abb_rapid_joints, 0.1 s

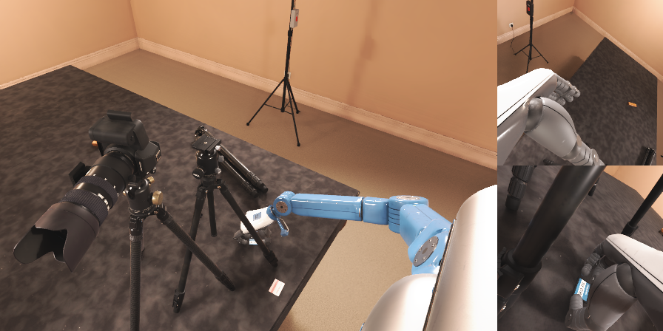R joints 15 56 -35 81 80 -38 -35, 667 -495 798, 0 0 -100, 84 54 0, 26, tips 24 33 155, 24 99 156, 9 62 105, -14 57 94, -31 55 85. L joints 101 46 -51 88 -101 92 -73, 812 249 1698, 31 -77 -56, -72 -58 39, 136, tips 21 15 175, 30 -148 177, 6 -149 178, -18 -150 173, -40 -147 146. Torso joints 572. Camera 202 214 1980, 43 -62 -65, -81 -58 1
T_ROB_R: MoveAbsJ [14.9,55.7,-34.8,80.6,79.6,-37.6,-34.9], vmax, fine, tool0;
T_ROB_R: g_MoveTo 26.0;
T_ROB_R: Set_thumb [23.7,33.0,154.6];
T_ROB_R: Set_index [23.6,99.0,155.5];
T_ROB_R: Set_middle [8.7,61.6,105.2];
T_ROB_R: Set_ring [-14.0,57.0,93.9];
T_ROB_R: Set_little [-30.6,55.2,84.8];
T_ROB_L: MoveAbsJ [100.7,46.0,-51.2,88.3,-100.8,92.5,-73.5], vmax, fine, tool0;
T_ROB_L: g_MoveTo 136.3;
T_ROB_L: Set_thumb [21.3,15.4,175.3];
T_ROB_L: Set_index [29.9,-148.4,177.0];
T_ROB_L: Set_middle [5.6,-149.0,177.9];
T_ROB_L: Set_ring [-17.8,-150.0,172.6];
T_ROB_L: Set_little [-39.9,-147.0,145.9];
Set_torso [571.8];

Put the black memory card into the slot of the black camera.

T_ROB_R: MoveAbsJ [15.0,55.5,-35.0,80.4,79.3,-37.7,-34.7], vmax, fine, tool0;
T_ROB_R: g_MoveTo 19.8;
T_ROB_R: Set_thumb [23.7,40.0,154.6];
T_ROB_R: Set_index [23.6,95.0,156.5];
T_ROB_R: Set_middle [8.7,61.7,105.2];
T_ROB_R: Set_ring [-14.0,56.7,93.4];
T_ROB_R: Set_little [-30.3,55.2,84.8];
T_ROB_L: MoveAbsJ [100.7,45.9,-51.2,88.2,-100.8,92.5,-73.5], vmax, fine, tool0;
